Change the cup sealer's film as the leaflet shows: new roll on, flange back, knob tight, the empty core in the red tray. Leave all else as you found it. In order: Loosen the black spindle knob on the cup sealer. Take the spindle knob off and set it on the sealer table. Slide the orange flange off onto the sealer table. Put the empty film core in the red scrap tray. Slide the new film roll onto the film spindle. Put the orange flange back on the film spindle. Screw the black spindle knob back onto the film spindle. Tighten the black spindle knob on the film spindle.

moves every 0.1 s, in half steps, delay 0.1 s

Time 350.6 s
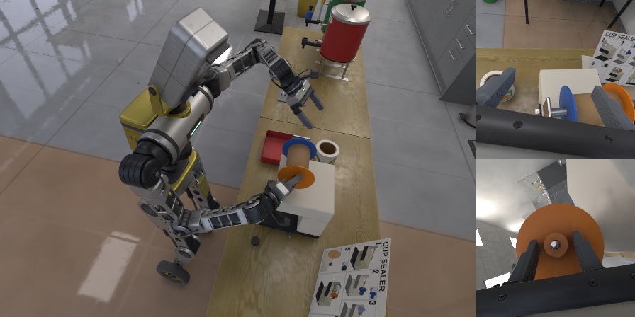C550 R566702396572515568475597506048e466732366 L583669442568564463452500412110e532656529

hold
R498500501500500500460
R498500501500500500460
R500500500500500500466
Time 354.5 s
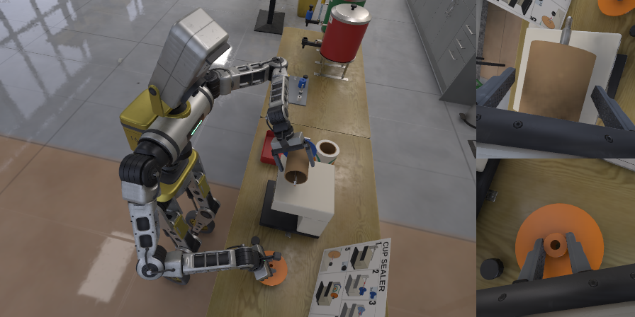C550 R550771342555582517529500404030e448723328 L569704410543580459418554519110e550661505

R498506501 L504506498
hold
hold
hold
R502500499500500500516 L500500500500500500460
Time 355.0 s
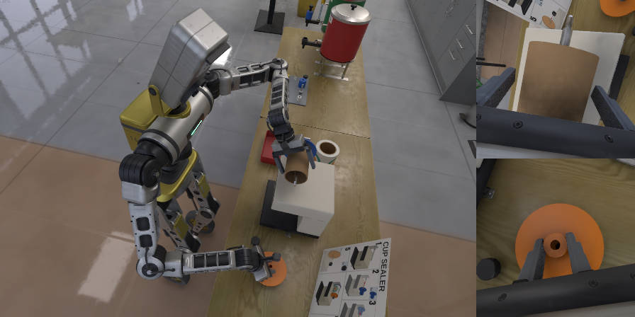C550 R550772342555582517529500404030e448723328 L570705409544580458418555519110e550662504

L500500500500500500460
L502500499500500500460
R498500501 L500500500500500500460
L500500500500500500490
L500500500500500500490
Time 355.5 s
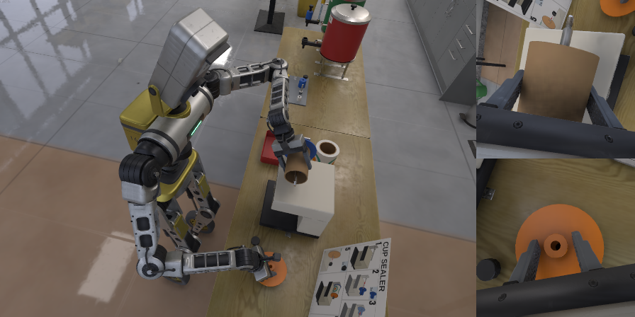C550 R550772342555582517529500404046e448723328 L570705409544580458418555519082e550662504

L500500500500500500490
hold
L499500498
L500500494
L497498484
L495498474
L493498462
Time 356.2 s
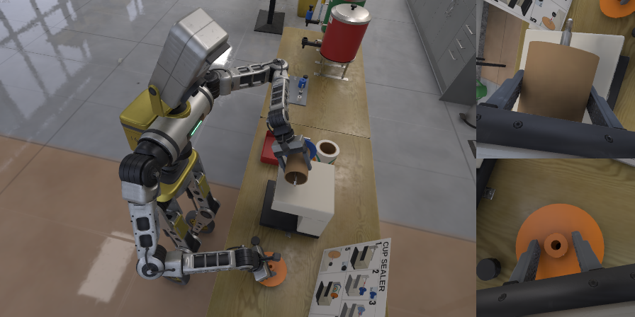C550 R550772342555582517529500404046e448723328 L569705408544580458418555519082e551662503

L488498446
L486498432
L484500420e521494415
Re499502507 L480500413e517492406
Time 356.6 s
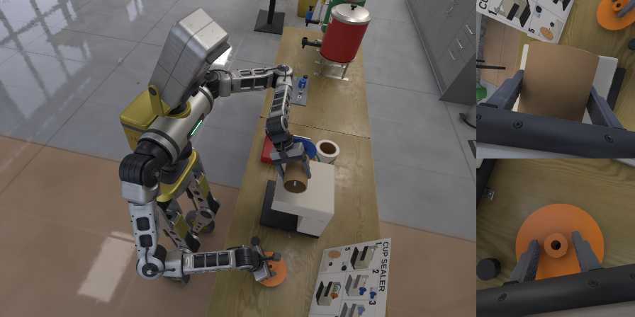C550 R550772342555582517529500404046e448723328 L567705397544580458418555519082e555662491

L480498406
L479498400
L477498395498500501500
L477496388496498502500
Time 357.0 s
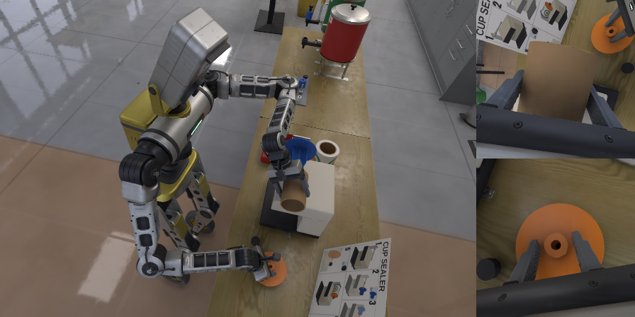C550 R550772342554582517529500404046e448723329 L563705377544580459418554519082e557661470

L477490384493498503500
R500494500 L477486384489498505500
R500486500 L482482390486496508500
R502468499 L492476419486496508500
